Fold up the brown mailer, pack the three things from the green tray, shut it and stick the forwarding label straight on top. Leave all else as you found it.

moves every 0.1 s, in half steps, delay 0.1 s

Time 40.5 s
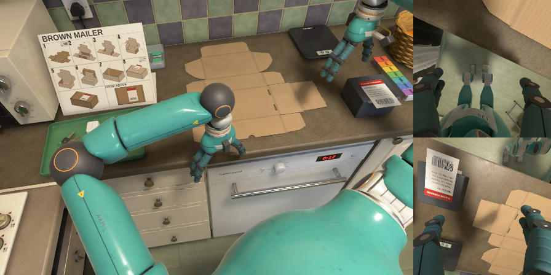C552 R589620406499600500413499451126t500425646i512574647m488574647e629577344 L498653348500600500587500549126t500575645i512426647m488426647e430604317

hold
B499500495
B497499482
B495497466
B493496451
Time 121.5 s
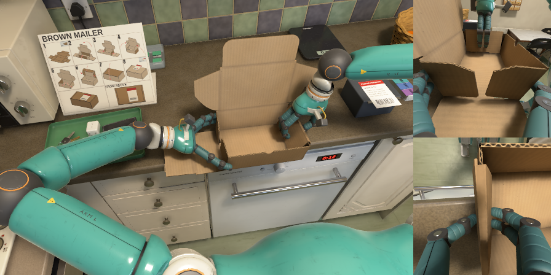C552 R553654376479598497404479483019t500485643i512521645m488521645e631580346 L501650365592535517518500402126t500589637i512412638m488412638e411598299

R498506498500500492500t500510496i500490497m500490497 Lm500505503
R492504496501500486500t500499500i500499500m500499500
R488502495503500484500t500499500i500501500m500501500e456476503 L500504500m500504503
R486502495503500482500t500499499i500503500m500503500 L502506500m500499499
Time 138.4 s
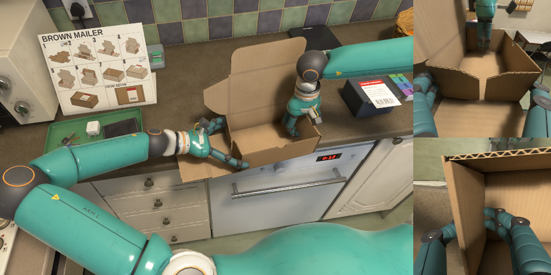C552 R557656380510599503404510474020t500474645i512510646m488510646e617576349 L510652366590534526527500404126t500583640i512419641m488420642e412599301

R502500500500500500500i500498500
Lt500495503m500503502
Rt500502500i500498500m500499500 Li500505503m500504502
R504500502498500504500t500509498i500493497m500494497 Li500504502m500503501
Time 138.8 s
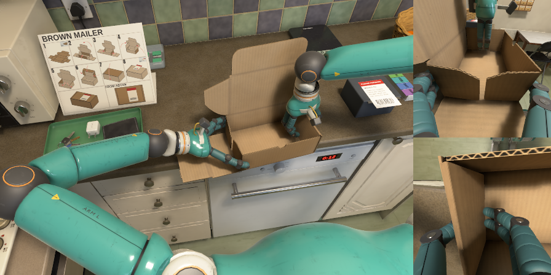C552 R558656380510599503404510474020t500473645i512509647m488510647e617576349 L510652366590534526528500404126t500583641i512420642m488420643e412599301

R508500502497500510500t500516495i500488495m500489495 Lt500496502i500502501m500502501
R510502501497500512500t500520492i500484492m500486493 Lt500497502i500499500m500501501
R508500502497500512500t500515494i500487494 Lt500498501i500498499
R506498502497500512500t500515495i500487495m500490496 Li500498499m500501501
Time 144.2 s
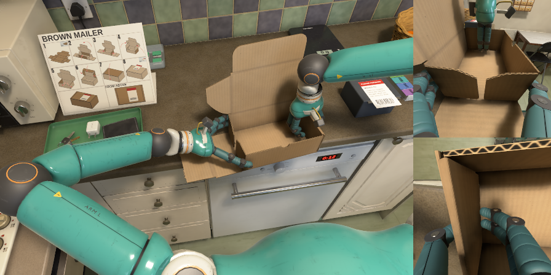C552 R561658381511599504404512474010t500478645i512504646m488505646e618576348 L512652366590534526528500404126t500584641i512414639m488418642e413599303

Rt500497500 L500500500
Rt500499500
Rt500503499i500502500m500502500
Rt500505500
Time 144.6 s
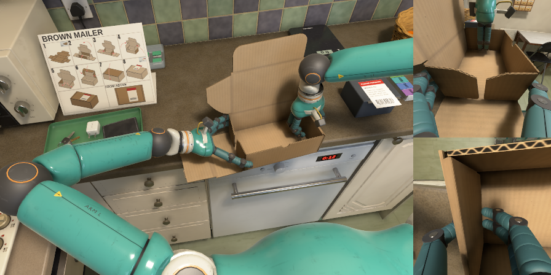C552 R562658381512599504404512474014t500476645i512507646m488507646e619576348 L512652366590534526528500404126t500584641i512414639m488418642e413599303

Rt500506500i500502501m500502501
Rm500502501
hold
Rt500502500m500502501
hold
Rt500503500
Rt500503499i500502501m500502501
hold
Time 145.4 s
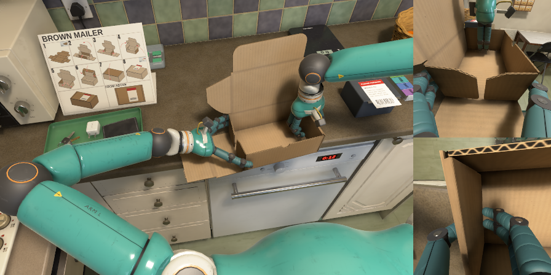C552 R562658382512599504404512474010t500481646i512508646m488508646e619576348 L512652366590534526528500404126t500584641i512414639m488418642e413599303

hold
R500500500496500508500t500503499 Lt500498501m500503502
R502498500495500518500 Lt500499500i500501500m500501500
R502498502495500522500 Lt500501500i500499500m500499500
R502498502495500520500t500503499 Lt500502499i500498499m500498499
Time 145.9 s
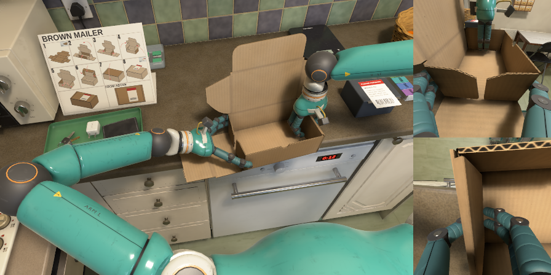C552 R562658382501600501403501474011t500482646i512510647m488510647e625578348 L512652366590534526528500404126t500585640i512413639m488417642e413599303

R502498500493500520500i500499500 Lt500503498i500497498m500497498
R502498500493500520500t500503498i500498499 Lt500502498i500497497m500497497
R502496502495500520500m500499499
R502496500495500520500t500502499m500498499 Lt500501499i500498498
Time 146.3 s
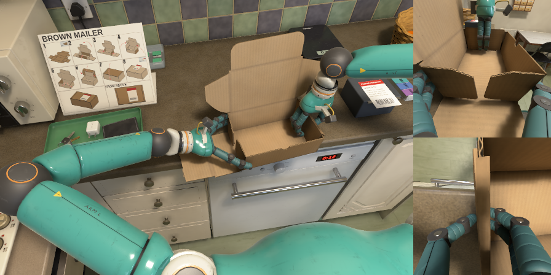C552 R562658382485599496405485474010t500483644i512510647m488511647e633582346 L512652366590534526528500404126t500589637i512409636m488413639e413599303

R502498500497500512500i500497499 Li500499499
Rm500498499
Rt500501500i500496498 Li500502502
Rm500498499 Li500504503
Rt500501500m500498499
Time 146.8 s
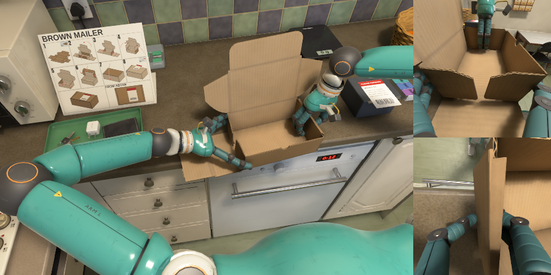C552 R562657382480598495406479474009t500483645i512509646m488509646e636584345 L512652366590534526528500404126t500589637i512409636m488413638e413599303

Rt500501500m500498499 Lt500499500
Rt500501500i500497499
Rm500498500 Li500503502
hold
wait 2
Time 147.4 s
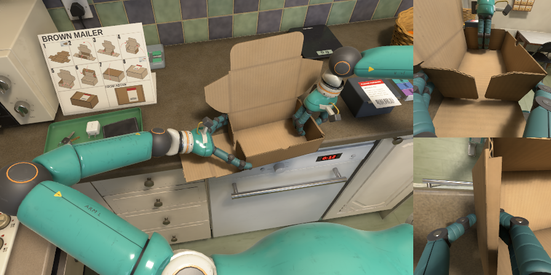C552 R562657382480598495406479474009t500482645i512508646m488508646e636584345 L512652366590534526528500404126t500589636i512412638m488413638e413599303

Li500503502
hold
Lt500500501
Rt500501500i500499500m500500501
Rt500510497i500494498m500494498
Rt500519492i500487494m500487494 Li500503501
Rt500525487i500482491m500482490 Lt500498501
Rt500523488m500484491
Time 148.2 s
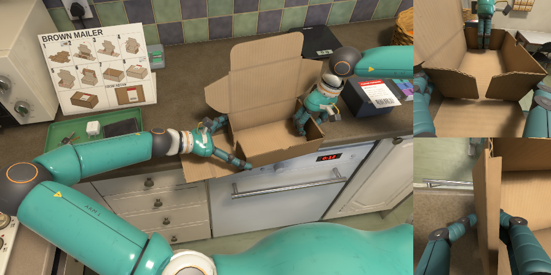C552 R563657382480598495406479474004t500485645i512506645m488506646e636584345 L512652366590534526528500404126t500590637i512413638m488413638e413599303

Ri500483491m500483491
R500502500 Lt500498501i500502501
R498504500502500496500
R498506498503500488500 Lt500498501
R496506498503500484500
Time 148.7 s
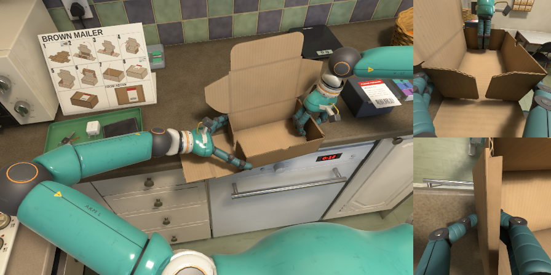C552 R562658382483598496405482474004t500485644i512506645m488506645e634583346 L512652366590534526527500404126t500589637i512413638m488413638e413599303

R496508498505500482500
R498510498505500482500 Lt500498501
R498514498505500480500 Li500502502
R498516498503500480500 Lt500498501
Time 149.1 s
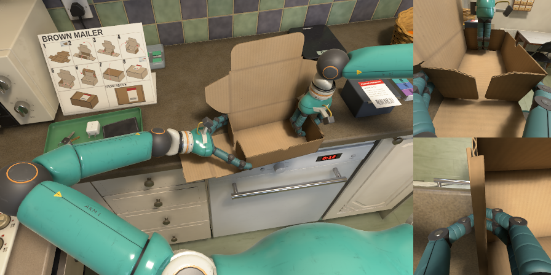C552 R562658382496600500404496474003t500485644i512505644m488505644e626580348 L512652366590534526527500404126t500589637i512412638m488413638e413599303

R498518498503500480500i500485493m500485493
R500520500503500486500e468490506
hold
hold
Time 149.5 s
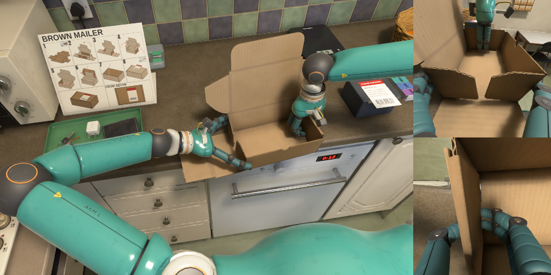C552 R561659381508600503404509474003t500484644i512504643m488504644e620577348 L512652366590534526528500404126t500588637i512412638m488413638e413599303

Lt500499500i500505502m500501501
Li500504502
L502500502t500490505i500510505m500508504
Lt500481509i500516508m500515507
Lt500476510i500521509m500518507
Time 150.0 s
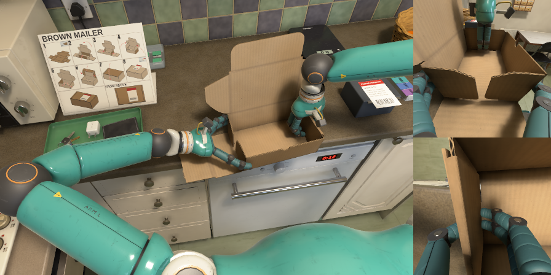C552 R561659381508600503404509474003t500484644i512504643m488504644e620577348 L512652366590534526528500404126t500587638i512413638m488416640e413599303

hold
L506502502t500482507i500516506m500515505
Li500513505
L508502502m500515505
L508502502
Lt500486505i500510504m500511504
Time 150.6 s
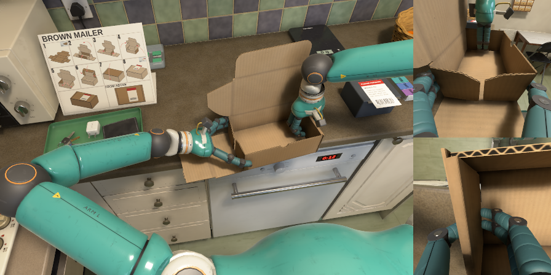C552 R561659381508600503404509474003t500484644i512504644m488504644e620577348 L512652366590534526527500404126t500579642i512421643m488422643e413599303

Lt500492503i500505503m500507503
Lt500496502i500502502m500504502
Lt500499501i500501501m500502502
Lt500501500i500501500m500501501
Rt500523489 Lt500502499i500499499m500501500
R502514500t500511496i500493498m500493498 Lt500502499m500501500
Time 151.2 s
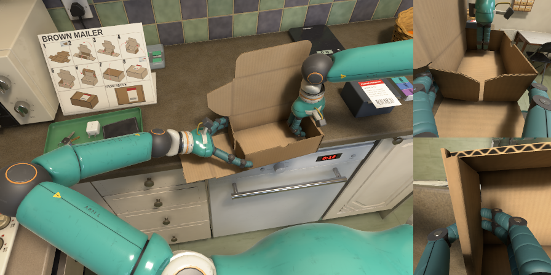C552 R562659382508600503404509474003t500484644i512504644m488504644e620577348 L512652366590534526528500404126t500582641i512419642m488420643e413599303

R504512500t500499500i500499500m500499500 Li500499500m500499500
R504508502t500498500i500501500m500501500 Lt500499500i500501501m500501501
R506504502t500498500i500503500m500503500 Lt500495502i500504502m500504502
R506502502t500497500i500504500m500504500 Lt500492504i500507503m500508503
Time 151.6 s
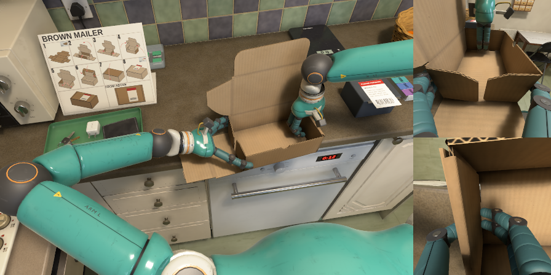C552 R562659382508600503404509474007t500481645i512505644m488505644e620577348 L513652366590534526528500404126t500585639i512416641m488418642e413599303

Rt500493500i500514501m500514501 Lt500490505i500509504m500510504
Ri500518502m500518502 Lt500486506i500511505m500512505
Rt500498501i500519503m500519503 Lt500487505i500510504m500512504
Ri500517503m500517503 Lt500490504i500507503m500510504
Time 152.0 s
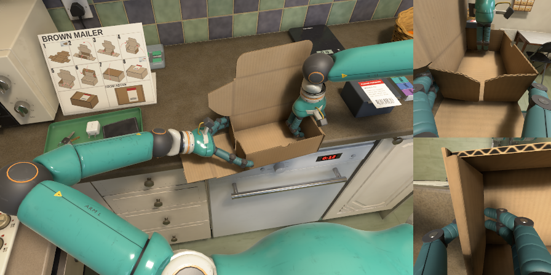C552 R562659382508600503404509474024t500475645i512516644m488516644e621577348 L513652366590534526528500404126t500580642i512421643m488421643e413599303

Ri500514503m500514503 Lt500492504i500506503m500509504
Rt500501500i500512503m500513503 Lt500494503i500504502m500508503
Lt500497501i500502501m500505502
Lt500499500i500500501m500503501
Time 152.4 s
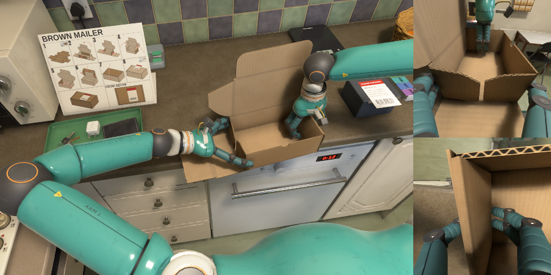C552 R562658382508600503404508474031t500476646i512524645m488524645e621577348 L513652366590534526528500404126t500581642i512420643m488421643e413599303

Rm500508503 Lt500501500i500499500m500502501
Ri500507503m500507503 Lt500501500m500501501
Rm500506503 Lt500501500m500500501
Ri500505503m500506503 Li500501500m500501500
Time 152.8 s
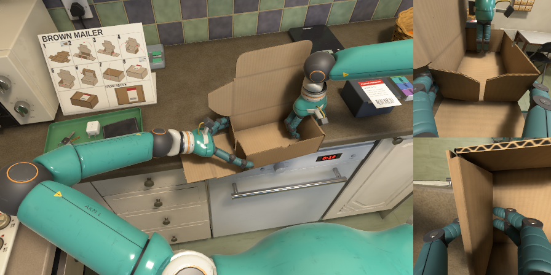C552 R562658382507600503404508474032t500476646i512526646m488525646e621577348 L513652366590534526528500404126t500584640i512418642m488419643e413599303

Ri500505502m500505502 Li500501500m500501500
Ri500505502m500505502 Lt500499501m500501500
Ri500504502m500505502 Lm500499500
Rm500504502 Lt500497502m500501501
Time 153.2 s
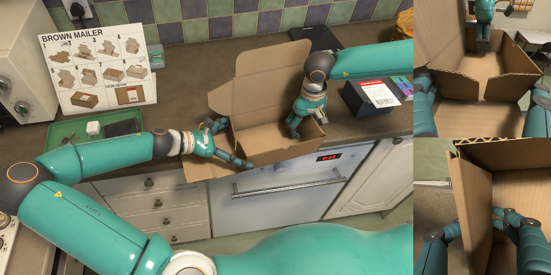C552 R562658382507600503404508474032t500476646i512525647m488525647e621577348 L513652366590534526528500404126t500586639i512417641m488418642e413599303

Ri500504502 Li500501501
Ri500503502 Lt500497501
R505510488i500503501m500504501e506506502 Lt500498501m500501500
R508508473e518512501
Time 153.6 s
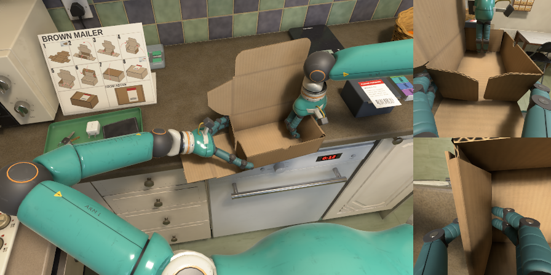C552 R562658381507600503404507474031t500476646i512524647m488524647e622577348 L513652366590534526527500404126t500586639i512415641m488418642e413599303

R512506465500498496500m500503501e522508497
R514504465i500502501e517498491 Lt500496502i500503501
R511504475498498498500m500501501
Ri500499500m500500501 Lt500495503m500502501
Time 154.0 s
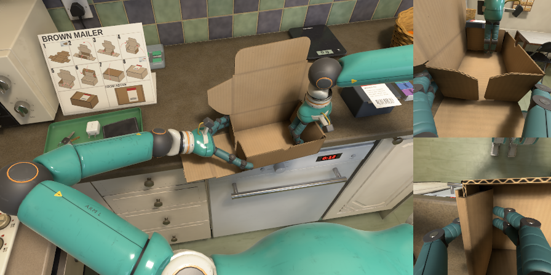C552 R564658375508600503404508473033t500476646i512526648m488526648e626578346 L513652366590534526527500404126t500587639i512416641m488418642e413599303

R502506496m500499500 Lt500493504i500504503m500504502
Ri500498499m500499499 Lt500489505i500506503m500506503
Ri500497499m500498499 Lt500489505i500507504m500506503
Rt500501500m500497499 Lt500492504
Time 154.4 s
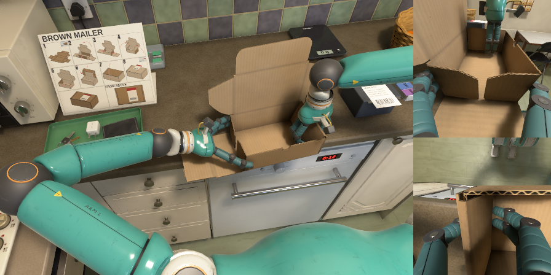C552 R564658374508600503404508473031t500476646i512525647m488524647e626578346 L513652366590534526527500404126t500582641i512418642m488420643e413599303

R502504500498500502500t500505500m500494500 Lt500497502i500504502m500503502
R502502500498500508500m500494500 Lt500499501i500502501m500502501
R502500500497500512500t500505500m500499500 Li500501500m500501500
R502500500497500512500t500501499i500498499m500498499 Lt500499500
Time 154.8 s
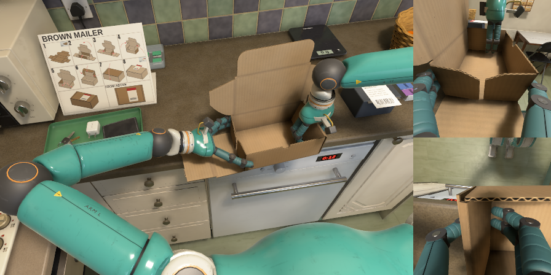C552 R564658374502600501404503473025t500480646i512523647m488521647e629579346 L513652366590534526527500404126t500583641i512418642m488420643e413599303

R500500500497500512500t500509497i500492498m500492497 Lt500499500i500501500m500501500
R500498500495500512500t500516493i500486496m500485495 Lt500499500m500499500
R500498500495500514500t500520491i500484495m500483494 Lt500499500
R498498500497500514500i500489496m500489496 Lt500499501i500502501
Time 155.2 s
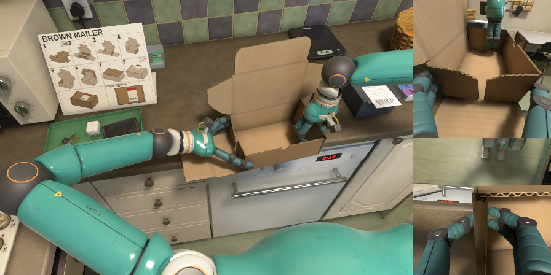C552 R565658374493600498404493473006t500488643i512512644m488511644e635582345 L512652366590534526528500404126t500585639i512415640m488418642e413599303

R496496500497500514500t500515494i500492498m500492498 Lt500496503i500506503m500504502
R496496500497500514500i500493498 Lt500492504i500508504m500507503
R496498500499500510500t500515494 Lt500490505i500509505
Rt500516493i500491497m500491497 Lt500493503i500508504m500505502
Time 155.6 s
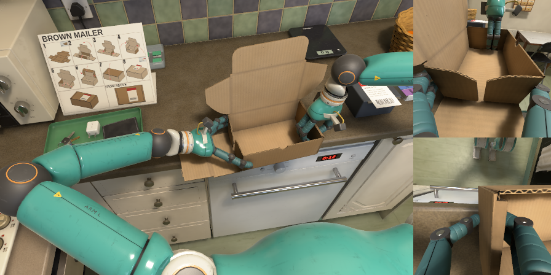C552 R565658374484599496405484473005t500489643i512511644m488510644e639584343 L512652366590534526528500404126t500584640i512415640m488418642e413599303

Lm500505502
R496498500500500502500i500490496m500490496 Lm500506502
R496498500 Lt500492504i500510505m500507503
Lt500489505i500512505m500510504
Lt500487506i500514506m500511505
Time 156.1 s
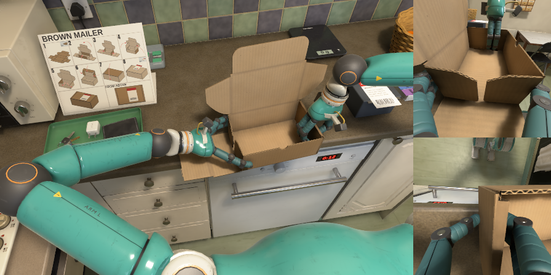C552 R565658374484599496405483473004t500489643i512511645m488510645e639584343 L512652366590534526528500404126t500583640i512416641m488419642e413599303

Lt500494503i500506503m500505502
Lt500501500i500499500m500499500
Lt500502499i500498499m500498499
Lt500503498i500497498m500497498
Lt500504497i500497497m500496497
Lt500507494i500493494m500492493
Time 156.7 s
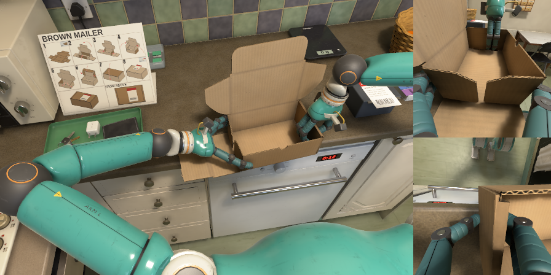C552 R564658374483599496405483473004t500490643i512512645m488510645e639584343 L513652366590534526528500404126t500587638i512412638m488415640e413599303

Lt500508493
Rt500516493i500488495m500488495 Lt500505496i500496497m500494496
Lt500502499
Lt500500501i500500501
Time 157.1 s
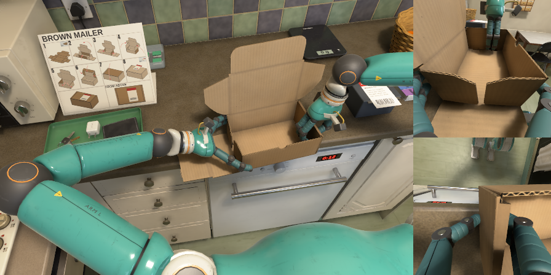C552 R564657374483599496405483473004t500491644i512512645m488511645e639584343 L513652366590534526528500404126t500594632i512407634m488407634e413599303

Li500501500
hold
hold
Li500499500
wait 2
L482498495
L463496490
L459496486502502500500
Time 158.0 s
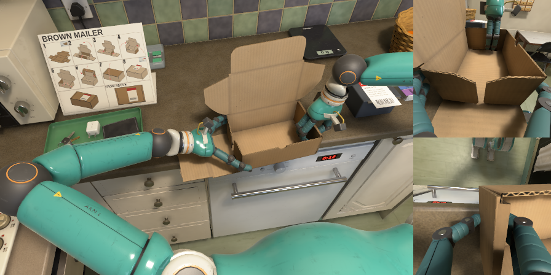C552 R564658374483599496405483473004t500491644i512512645m488511645e639584343 L510652365590534526528500404126t500594633i512407634m488407634e411599300

L465494488506502502500
L480496493
hold
hold
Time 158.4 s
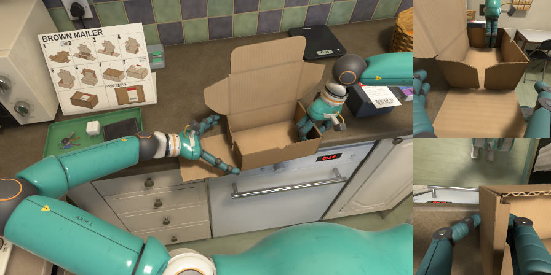C552 R564657374483599496405483473004t500491644i512512645m488511645e639584343 L504651363590534526527503404126t500594633i512407634m488407634e409599295

hold
L493490488510506503500t500491507i500508506m500508506
L485478477522512507500t500487509i500511508m500512508
Ri500487494 L484472471531516508500t500487509i500511507m500512508
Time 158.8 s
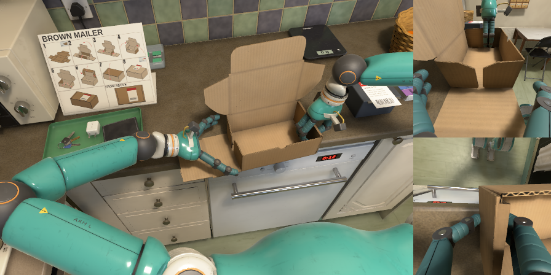C552 R564658374483599496405483473004t500491644i512512645m488511645e639584343 L503649361591534525522511403126t500587638i512412639m488413639e408599291

L488472473533516508500t500487507i500514508m500513508
L491470481533516510500t500489505i500514506m500512506
L495470486531516512500t500491503i500512504m500512504
L500470494531516512500t500494501i500510501m500512501
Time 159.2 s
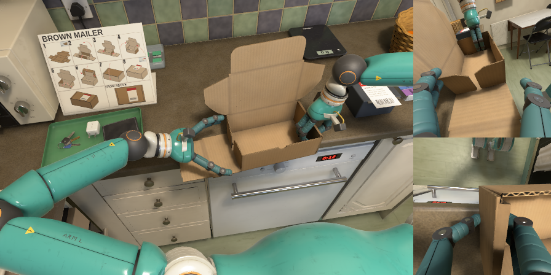C552 R564657374483599496405483473004t500491644i512512645m488511645e639584343 L501642356591535523509536407126t500573646i512428646m488428647e406600284

L502470502531516512500i500511500m500511500
L504468508531516514500t500497500i500505500m500504500
L504468508533516514500t500492500i500504500m500503500
L504470508533516512500t500494502i500506501m500506501
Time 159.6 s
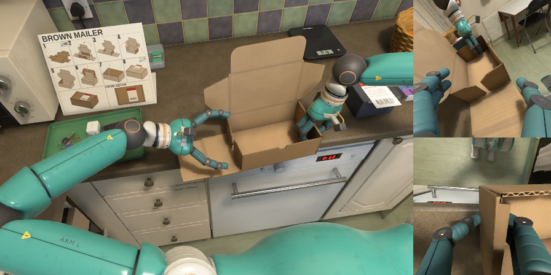C552 R564658374483599496405483473004t500491644i512512645m488511645e639584343 L501635357589539521493558419112t500567646i512437647m488437647e407598284

L504470508531516512500t500500499i500502500m500502500
L504468508531514514500t500498499
L504468508531514514500t500498500i500502500m500501500
L509472510529516514500t500485502i500512501m500511501
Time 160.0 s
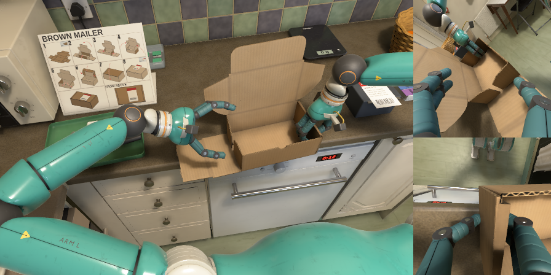C552 R564657374483599496405483473004t500491644i512512645m488511645e639584343 L502629359588544521478574437106t500563646i512440647m488440647e408596286

L515474515527516516500t500499500i500499500m500499500
L525476523523514521500
L538480528519514523500t500506498m500494499
L550486537516514527500
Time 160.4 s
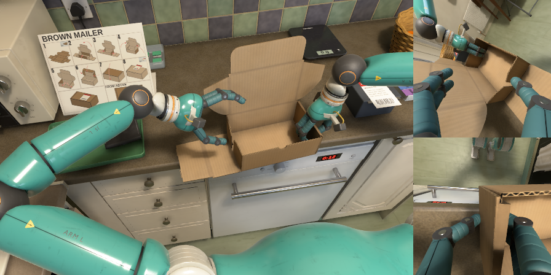C552 R564657374483599496405483473004t500491644i512512645m488511645e639584343 L507624363583553519459580455104t500561646i512440647m488440647e413590293

L561490544512512531500
L569492550508510534500
L573496552506510534500
L575502552506512536500
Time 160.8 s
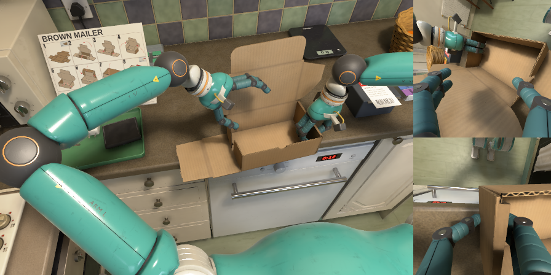C552 R564657374483599496405483473004t500491644i512512645m488511645e639584343 L522623374569571516437569465105t500562645i512440647m488439647e430577310

L575510548508512536500e616450561
Rt500515493i500486493 L572526538508510534500
L570538530508510536500
L564550524506510534500
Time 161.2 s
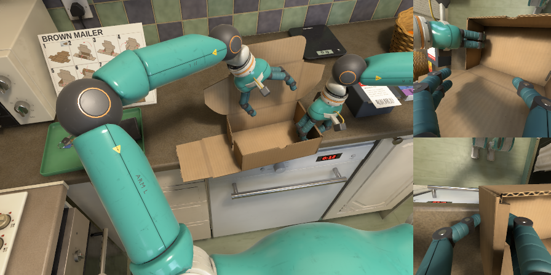C552 R564657374483599496405483473004t500490644i512512645m488511645e639584343 L537628382548586515417550475105t500562645i512439647m488439647e456568323

L557554521506508530500
L537554512505506520500
L516546505502502508500
L502526502
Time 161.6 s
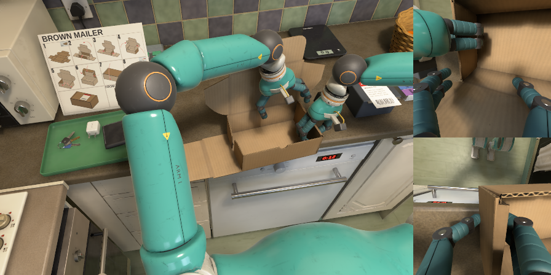C552 R564658374483599496405483473004t500490644i512512645m488511645e639584343 L546640385535593515409537480105t500562645i512439647m488439647e471569328

L500508500500500500500
L500500498
hold
L500500500
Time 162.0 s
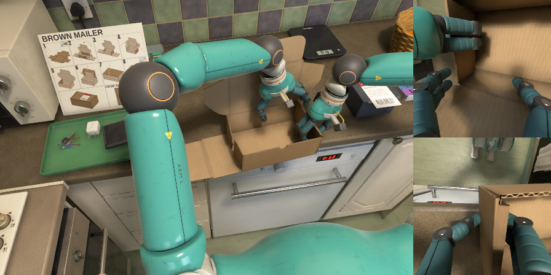C552 R564657374483599496405483473004t500490644i512512645m488511645e639584343 L546641385535593515409537480105t500562645i512439647m488439647e471569329

L498508496
L498516494
L498516496
L498512500
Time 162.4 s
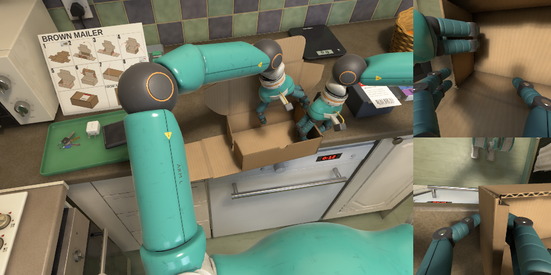C552 R564657374483599496405483473004t500490644i512512645m488511645e639584343 L545643385535593515409537480105t500562645i512439647m488439647e470570329

L500512500
L500510500
L500510500
L500512500
